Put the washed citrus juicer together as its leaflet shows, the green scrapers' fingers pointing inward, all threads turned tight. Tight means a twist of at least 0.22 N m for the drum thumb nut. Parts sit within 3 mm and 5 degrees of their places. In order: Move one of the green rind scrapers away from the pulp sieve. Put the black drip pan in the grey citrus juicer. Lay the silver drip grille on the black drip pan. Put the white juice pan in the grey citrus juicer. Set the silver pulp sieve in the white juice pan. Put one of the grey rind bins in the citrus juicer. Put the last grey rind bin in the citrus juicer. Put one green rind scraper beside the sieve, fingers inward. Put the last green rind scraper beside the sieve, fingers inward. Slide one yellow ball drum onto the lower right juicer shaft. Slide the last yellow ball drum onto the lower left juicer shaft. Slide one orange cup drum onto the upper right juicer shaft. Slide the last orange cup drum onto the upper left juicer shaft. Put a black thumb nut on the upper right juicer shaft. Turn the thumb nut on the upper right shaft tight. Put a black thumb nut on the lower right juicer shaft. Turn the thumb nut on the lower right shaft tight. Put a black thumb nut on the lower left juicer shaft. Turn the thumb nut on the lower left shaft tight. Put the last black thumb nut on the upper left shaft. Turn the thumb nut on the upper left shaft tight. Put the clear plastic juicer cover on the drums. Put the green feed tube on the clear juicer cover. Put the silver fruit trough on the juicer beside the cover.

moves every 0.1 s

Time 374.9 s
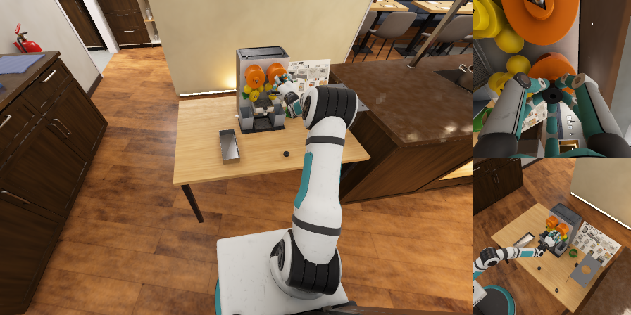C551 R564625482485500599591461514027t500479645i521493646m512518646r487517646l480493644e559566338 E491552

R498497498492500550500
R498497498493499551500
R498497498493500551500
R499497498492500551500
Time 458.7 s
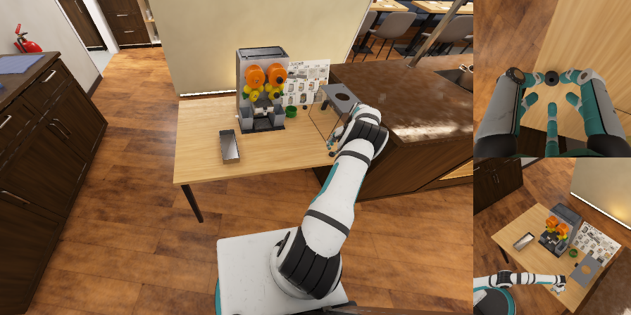C551 R646690419500600500535500594052t500466647i532489647m520527646r480528647l467489647e593592339 E491552

R499500499500503500500
R498502499501505500500
R498505498501506500500
R499509498500506500500
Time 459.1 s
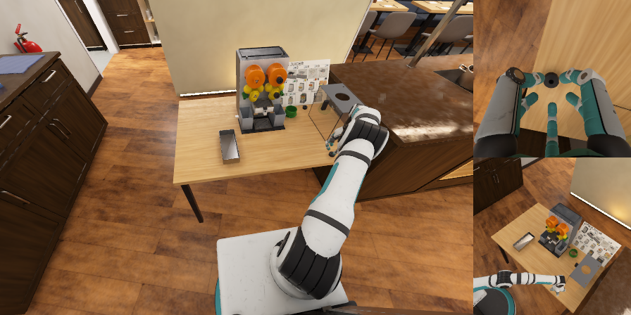C551 R646692418500600500542500591052t500466647i532489647m520527646r480528647l467489647e593592339 E491552

R499514498500505500500
R499517499500504500500
R500516499
R500514499
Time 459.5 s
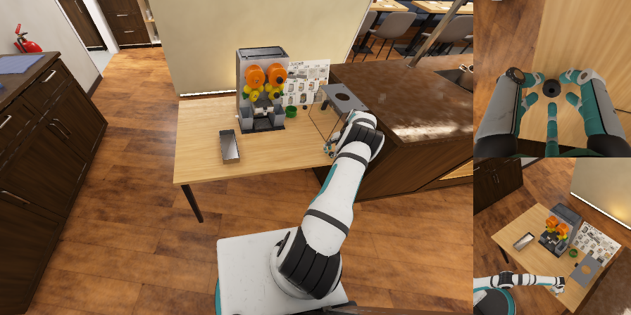C551 R646700418500600500547500588052t500466647i532489647m520527646r480528647l467489647e593597340 E491552

R499509499
R499506499
hold
hold
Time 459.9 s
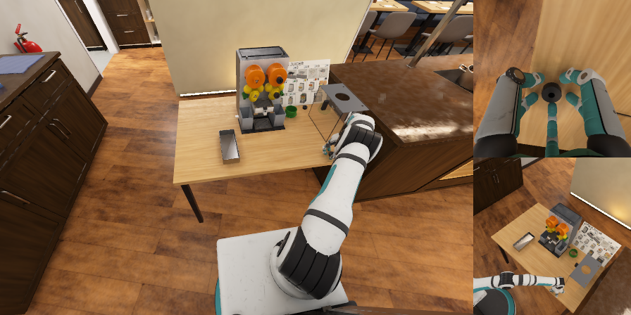C551 R646702418500600500547500589052t500466647i532489647m520527646r480528647l467489647e594599340 E491552

hold
R499499499
Rt500502500i499501500m499499500r501498500l501501500
Rt500505500i495502500m497496500r503495500l505502500
Rt500508500i492503500m495494500r505493500l508503500
Rt500510500i490503500m493492500r506491500l510503500
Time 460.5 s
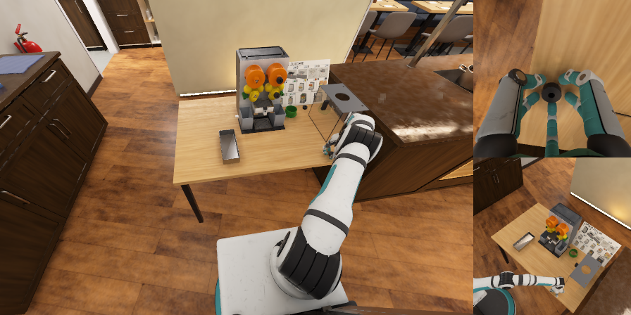C551 R646703418500600500547500589043t500471647i528491647m518524647r483524647l471491647e594599340 E491552

Rt500503500i495501500m496496500r501498500l506502500
Rt500507497i490503496m494492496r506491496l510503496
Rt500501500i499500500m500499500r501498500l501500500
Rt500503500i499500500r502498500l501500500
